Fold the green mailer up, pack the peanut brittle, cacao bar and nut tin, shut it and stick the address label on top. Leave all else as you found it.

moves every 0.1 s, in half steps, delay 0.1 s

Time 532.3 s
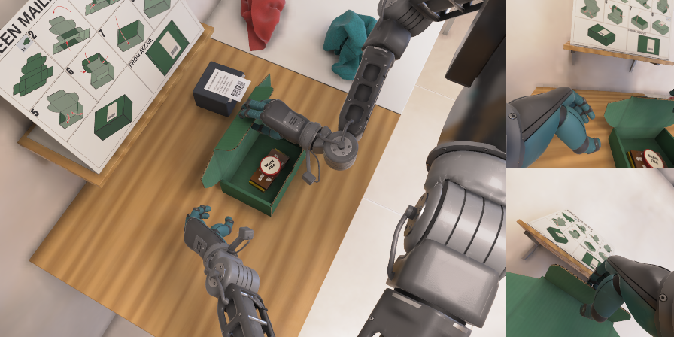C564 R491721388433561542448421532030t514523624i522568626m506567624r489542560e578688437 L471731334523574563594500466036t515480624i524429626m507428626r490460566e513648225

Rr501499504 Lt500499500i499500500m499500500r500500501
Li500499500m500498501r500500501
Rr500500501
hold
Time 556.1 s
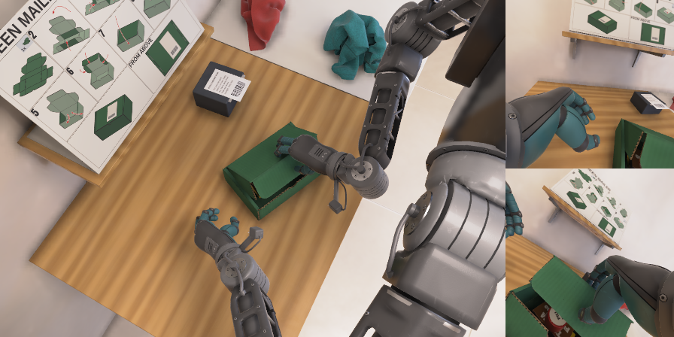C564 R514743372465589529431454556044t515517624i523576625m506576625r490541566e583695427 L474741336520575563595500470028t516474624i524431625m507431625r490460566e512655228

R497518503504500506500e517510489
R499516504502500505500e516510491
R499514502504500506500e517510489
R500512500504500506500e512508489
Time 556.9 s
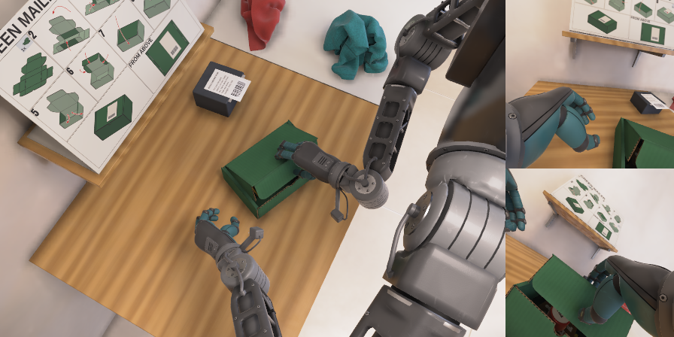C564 R514748372456583536436444553045t515517624i524578626m506576625r490541566e588699422 L474741336520575564595500470028t516474624i524431625m507431625r490460566e512655228

R500506500502498501500
R503512497505496504500i500497499e509506492
R504516495508494507500i500496499e517508489
R506518496510494508500e517508487
R503516497510494508500t500503500e515508488
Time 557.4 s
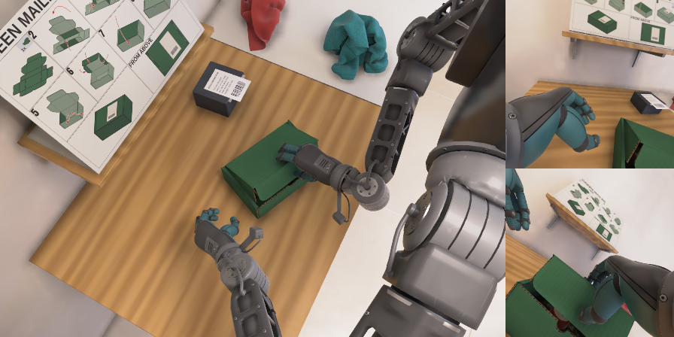C564 R515750372454580537436441549045t515517625i524577625m506576625r490541566e590700421 L474741336520575563595500470028t516474624i524431625m507431625r490460566e512655228

R503516497510494508500i500496500e514508490
R503516497508494507500e514506490
R503516497508494507500e514506490
R501512498506494506500t499504500e511504493
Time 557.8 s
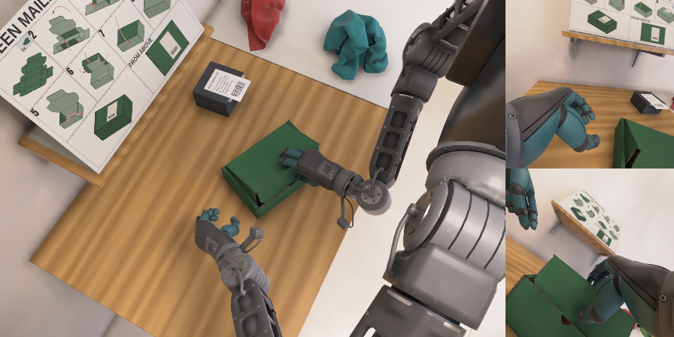C564 R516753371448575540438434542045t516517625i524577625m506576625r490541566e593702418 L474741336520575563595500470028t516474624i524431625m507431625r490460566e512655228

Ri500496500
R500502500
Rt499504499
Ri500495499
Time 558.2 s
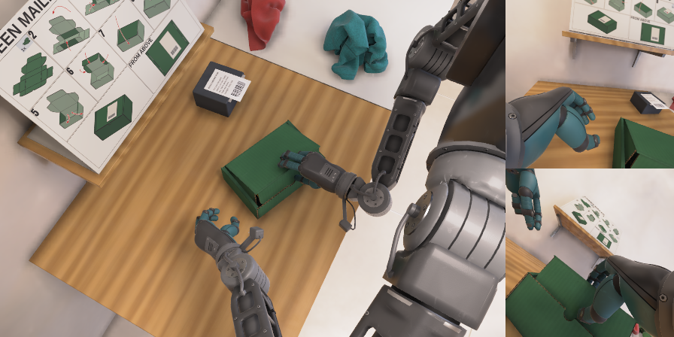C564 R516754371445573541439431539045t516517625i524577626m506576625r490541566e594702417 L474741336520575564595500470028t516474624i524431625m507431625r490460566e512655228

R498498499497500497500t498498499i500501499m500505500
R499492497487500494500t498497499i500502499
R501490496484500486500t499495500i500503500m500505500
R504494495482500479500i500504500m500502500
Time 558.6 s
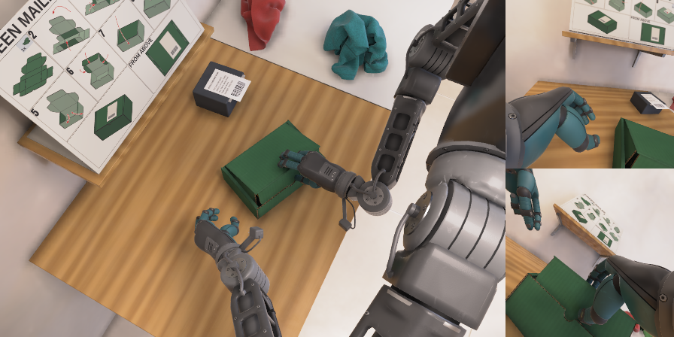C564 R516754371446574540438433541047t515516624i524577625m506579625r490541566e595702418 L474741336520575564595500470028t516474624i524431625m507431625r490460566e512655228

R504496495483500475500
R506500496483500475500t501499500i500502500
R506504494486500478500e501498509
R506512494487500481500
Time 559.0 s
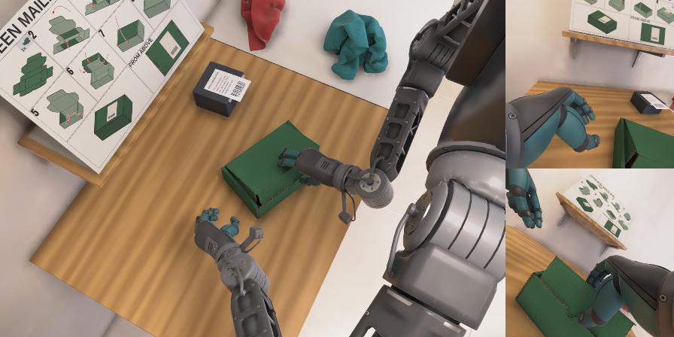C564 R517753369460588527428452550055t514512624i524583625m506582625r490541566e597702421 L474741336520575564595500470028t516474624i524431625m507431625r490460566e512655228

R504520493491500484500
R506524494494500487500i500497500
R506526494496500492500
R504526495m500498500
